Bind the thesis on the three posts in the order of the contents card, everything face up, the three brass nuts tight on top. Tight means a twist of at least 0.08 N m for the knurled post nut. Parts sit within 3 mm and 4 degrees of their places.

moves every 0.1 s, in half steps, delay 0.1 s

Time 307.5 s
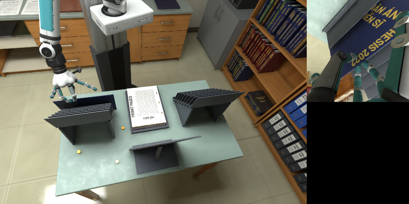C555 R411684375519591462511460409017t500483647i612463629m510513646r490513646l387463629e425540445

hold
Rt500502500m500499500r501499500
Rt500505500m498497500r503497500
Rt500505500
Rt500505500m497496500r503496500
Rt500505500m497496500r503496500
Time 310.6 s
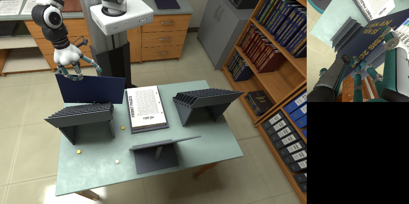C555 R430644379517598487504486401000t500493645i589471645m507506645r495506645l403468642e443523465

R534526554529524493500
R534532546529524493500
R534538539529524493500
R533542536529524491500t500520486m486488488r511488490
R531542532528526489500
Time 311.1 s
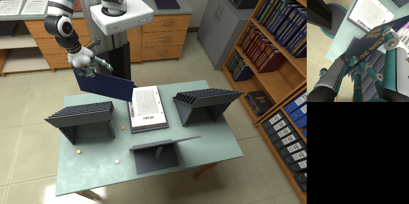C555 R441654393524596511479516404000t500493646i589471645m506506645r495506644l403468642e444525459

R529540531527526487500
R527540531527524485500
R524540530524524482500
R523540526521526481500
R523538526521526481500
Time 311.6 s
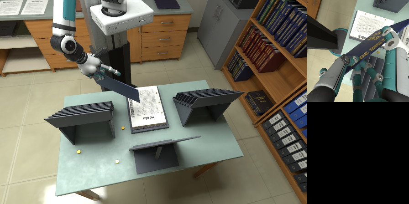C555 R448664400540588525463540416000t500492646i589471645m506506645r495506644l403468642e441531450

R523538526520526479500
R523538524520526477500t501520485m489487488r511487489
R520538523517526475500
R518538524515526476500
R521538525515526476500
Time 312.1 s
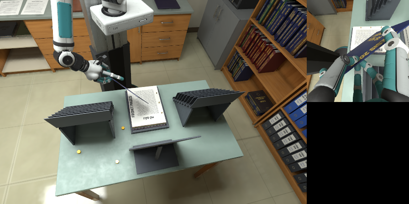C555 R455675406563573527455562436000t500492646i589471645m506506645r495506644l403468642e434540440

R520538523515526476500
R519538521515526474500
R518538522513526475500
R519540521513528475500
R519542521513528477500
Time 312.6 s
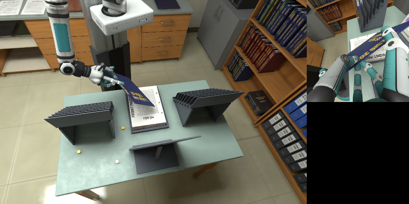C555 R461685411583553518458580456000t500492646i589471645m506506645r495506644l403468642e424554431

R519544521513528477500
R519546521513526475500
R521548520513528475500
R521548518513528477500
R521548518513526477500
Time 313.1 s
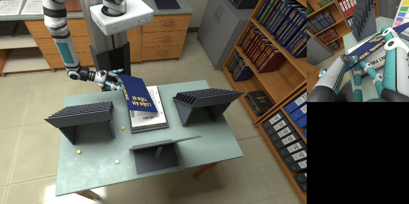C555 R467699416595530498470593480000t500492646i589471645m506506645r495506644l402468642e412578424

R518540515511522482500
R513528513506516487500
R507514508502510493500
hold
Rm488486488l498500499
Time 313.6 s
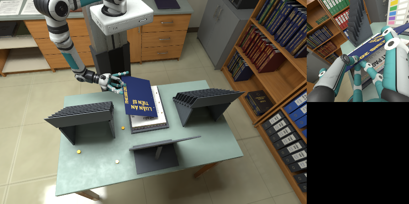C555 R470705418597521487478597488000t500492646i589471645m506506645r495506644l402468641e408591423

hold
hold
R511500496499498498500
R525502488499498496500
R536504482499498496500
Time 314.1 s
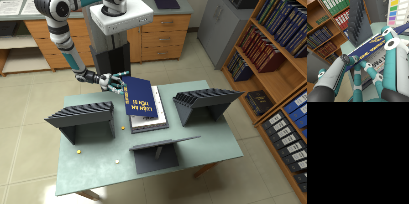C555 R473706417597520488479597488000t500492646i589471645m506506645r495506644l401468640e410592422

R538504481
R536504482497498499500
R531504486497498497500
R520502491
hold
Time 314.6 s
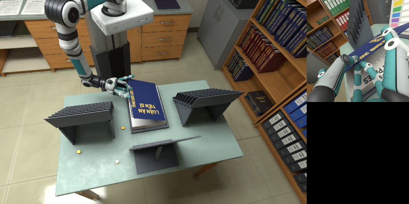C555 R481707412598518490481597487000t500492646i589471645m506506645r495506644l401468640e419594417

hold
hold
hold
hold
R501504504
R502512506497502499500
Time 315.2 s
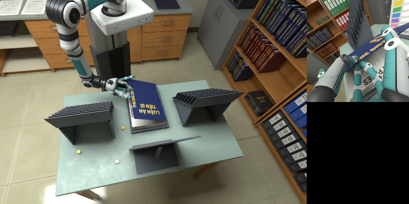C555 R481708412598518489481597487000t500492646i589471645m506506645r495506644l401468640e419594417

R504512505
R503508503
R503506503
R503506503502500499500
R503506503t501520486m488485487
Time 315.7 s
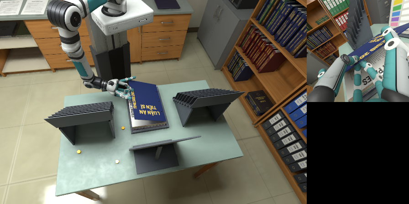C555 R482711412598518489481597487000t500492646i589471645m506506645r495506644l401468640e420598416

R503504501m488486489
R501504502
R501506502500500500500
R499512503503500501500
R494516502503500503500m489487488
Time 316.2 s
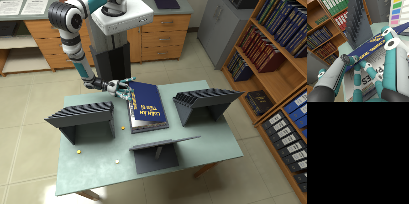C555 R482713412598519489480597488000t500492646i589471645m506506645r495505644l401468640e420600416

R492520501504500507500
R491524499505502509500
R492528501506502511500
R494532500506502513500
R496532499508502512500
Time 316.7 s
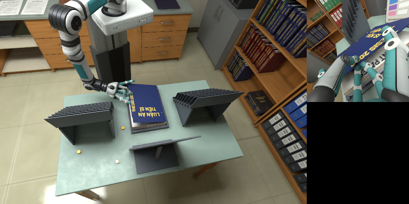C555 R480721412596527489472596493000t500492646i589471645m506506645r495506644l401468640e419602416

R496526501508502510500
R497514503502502508500t501518487m488486488r511486488
hold
R501498502501500502500
hold
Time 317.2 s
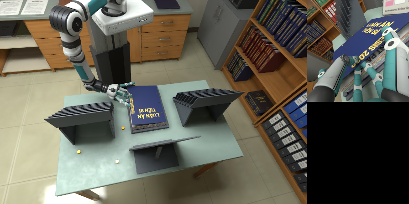C555 R480725412594532489467594497000t500493645i589471645m506507645r495506645l401468640e419603416

hold
R501498502501500508500
R501498502501500515500
R501496504502500518500t501517489m488485487r511485487
R501496504502500520500
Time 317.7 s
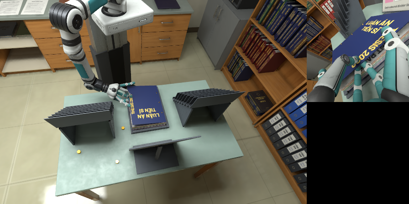C555 R480725412591541490459591498000t500493645i589471645m506507645r495507645l401468640e421597416

R501496502503500522500
R503498501502500520500
R503498501502500518500m488484486r511483486
R503498501501500516500t500512492m490487490r509487490
R501498504499500511500t500504498m497495497r503495497
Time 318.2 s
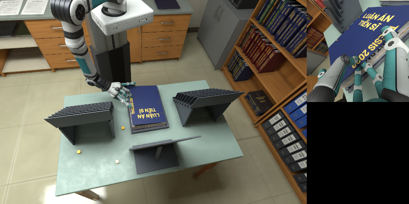C555 R480725412582556491444583500001t500493645i589471645m506508646r495508646l401468640e427588415

Rt500499500m500499500r500500499
R501498502m500500499r500500499
Rt500499500m500500499r500499499
Rt500499500m500500499r500499499
Rt500495500i503499499m502501499r499501499l498499499
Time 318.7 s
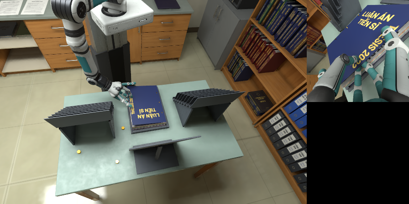C555 R480725412581557490443582500006t500491645i589471645m507510647r493510646l401468640e428587415

Rt500491500i510497495m503503499r497504499l495498496
Rt500491501i513496493m504505500r496505500l495498496
Rt500496501i513496492r496505501l490497492
Ri512496492m503503500r498502501l490497492
Ri510497492m502502500l493498494
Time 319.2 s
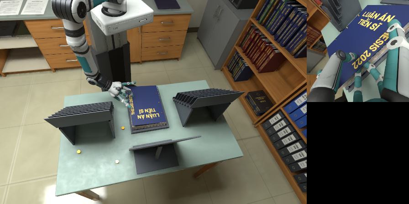C555 R480725412581557490442582500021t500483646i605466636m512516646r490515646l393466635e428587415

Ri507498494m501501500l496499496
Ri504499496r500499500l496499496
Ri503499497m499498500
R497498503m498498500
R484498509l499499499
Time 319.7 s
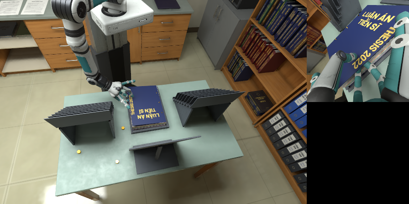C555 R480725412581557490442582500021t500483646i612464629m512516647r489515647l388464630e427587415

R470496516r500498500
R460496519m499498500
R460492519
R472480518
R487464513501498502500r501499500
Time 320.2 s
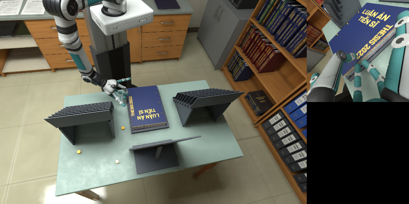C555 R471723416582557490443582500019t500483646i613463629m510514647r489514647l387463629e418585419

R500454506500492506500r501500500
R509448501498484513500
R518440496494476521500
R522432495492468526500
R525428494492464528500
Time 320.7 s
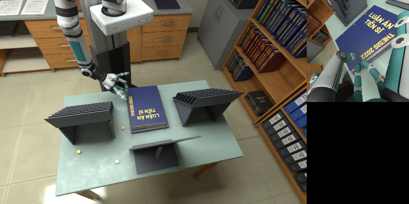C555 R473708416573568501432572486018t500483646i613463629m510514647r490514647l387463629e430564423

R526426496490464528500
R528426495489464531500
R530426496489464531500
R531428498487466530500
R532428500487466530500
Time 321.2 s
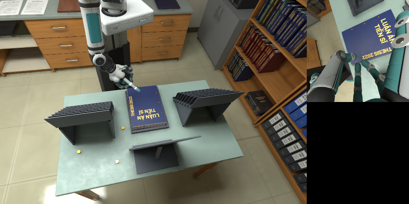C555 R480689415548587513424548456018t500483646i613463629m510514647r490514647l387463629e451538439

R534428500485466530500
R535428499484466528500
R536428501482466529500
R535430503482466529500
R533432504482466529500
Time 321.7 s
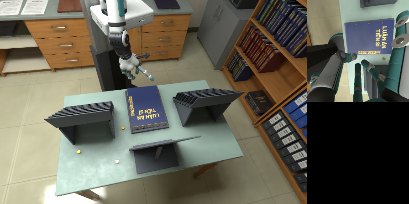C555 R489671415518598509434518427018t500483646i613463629m510514647r490514647l387463629e463524462

R530436503483470526500
R526448502488476521500
R517464501492482513500
R506482500496490508500
R500494500499498503500
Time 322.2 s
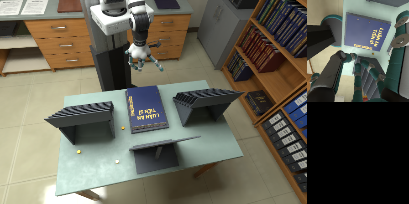C555 R495659415500600500448500414018t500483646i613463629m510514647r490514647l387463629e465519475

hold
hold
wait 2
R494500502
hold
hold
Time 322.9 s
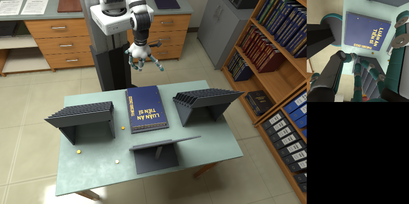C555 R495659415500600500448500415018t500483646i613463629m510514647r490514647l387463629e465519475

hold
B499498498
B496492492
B492482482
B487473473
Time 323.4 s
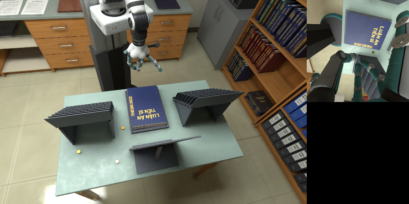C555 R489659413499600500446500416018t500483646i613463629m510514647r490514647l387463629e460519474

B483465465
B480459458
B478454453
B476450450
B474449448
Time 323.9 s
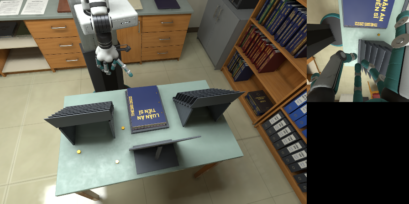C555 R447659405500600500433500426018t500483646i613463629m510514647r490514647l387463629e429519469

B474449447
B475451449
B478454453
B480460458
B484466465
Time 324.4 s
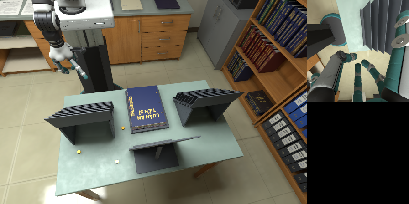C555 R399659404500600500421500439018t500483646i613463629m510514647r490514647l387463629e394519470

B488474473
B492482483
B496492492
hold
hold
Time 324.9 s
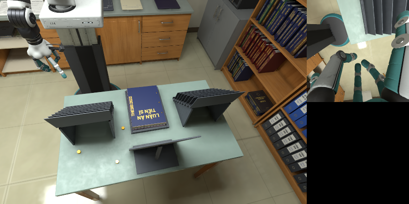C555 R384659406500600500417500444018t500483646i613463629m510514647r490514647l387463629e382519472

hold
hold
hold
R497500503
R499508503e500510500
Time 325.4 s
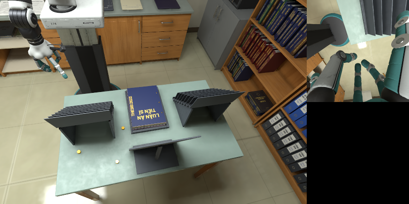C555 R385659405500600500417500444018t500483646i613463629m510514647r490514647l387463629e383519472

R498522501e500524500
R498534501e500536500
R498544501e501542496
R499552503e501544491
R499546503e501544496
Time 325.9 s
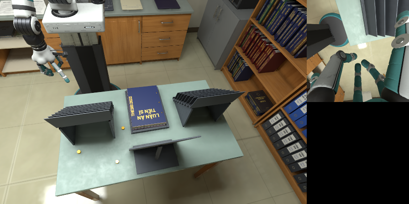C555 R385668405500600500417500444018t500483646i613463629m510514647r490514647l387463629e383526471

R499540503e500542500
R498538501e501540502
R498540501e500542500
R499542503e500542500
R499540503e500542500
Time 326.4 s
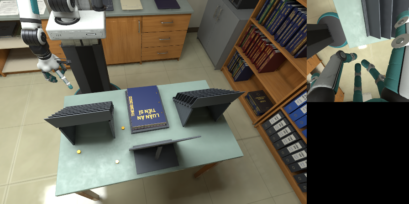C555 R385681405500600500417500444018t500483646i613463629m510514647r490514647l387463629e383540470

R499538503e501540502
R498538501e501540502
R498540501e500542500
R498540501e500542500
R497534503e500540506
